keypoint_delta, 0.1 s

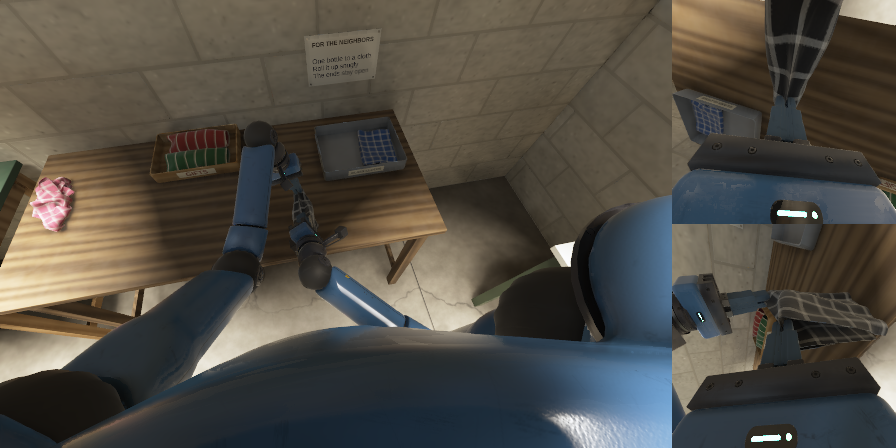R -96 657 377, -23 45 86, 50 81 -29, 3. L -122 665 492, 26 97 5, -95 26 -19, 2. Base. Camera 884, 0 88 48, 100 0 0

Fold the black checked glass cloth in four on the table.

R500500501502503498498496500 L500500500504499501496501499 B500500500
